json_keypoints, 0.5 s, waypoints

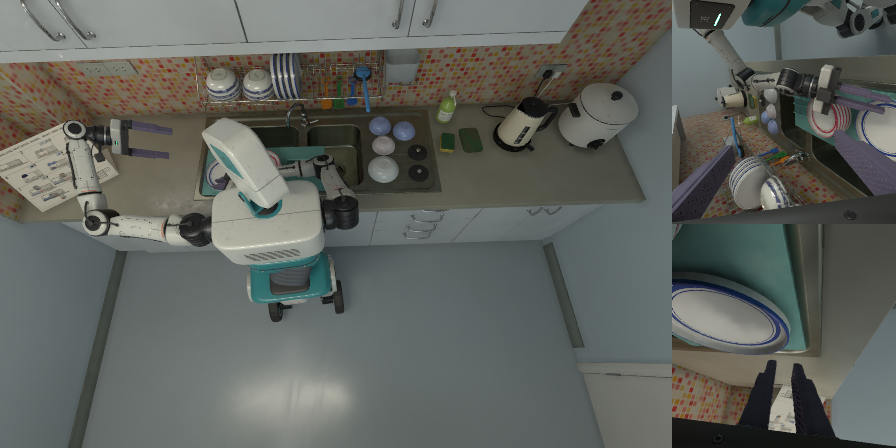R 414 299 72, 30 76 -57, -93 37 0, 20. L 402 362 398, 8 -86 -50, -5 50 -86, 128. Base. Camera -391 -174 1350, 39 -3 -92, -12 -99 -2
{"right": {"points": [377.7, 207.0, 140.7, 432.6, 291.3, 72.2, 394.9, 306.1, 72.2]}, "left": {"points": [392.5, 465.3, 458.6, 398.4, 399.2, 334.2, 405.1, 325.0, 462.1]}, "base": [0.0, 0.0, 0.000]}

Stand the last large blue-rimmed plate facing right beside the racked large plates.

{"right": {"points": [383.4, 223.0, 96.6, 438.2, 307.3, 28.1, 400.6, 322.1, 28.1]}, "base": [-0.1, 0.0, 0.000]}
